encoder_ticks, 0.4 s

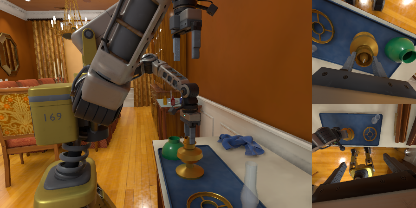R joints 155 30 -111 95 -35 101 -120, 320 -119 1255, 0 0 -100, 0 -100 0, 110. L joints 111 14 -120 98 -71 64 67, 416 28 920, 0 0 -100, 12 99 0, 46. Torso joints 399. Base. Camera 38 -652 1217, 32 93 -18, 94 -33 -4
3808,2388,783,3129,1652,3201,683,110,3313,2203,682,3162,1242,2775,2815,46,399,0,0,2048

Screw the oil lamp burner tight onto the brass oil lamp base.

3808,2389,783,3130,1652,3201,683,110,3273,2223,731,3161,1198,2819,2246,36,399,0,0,2048
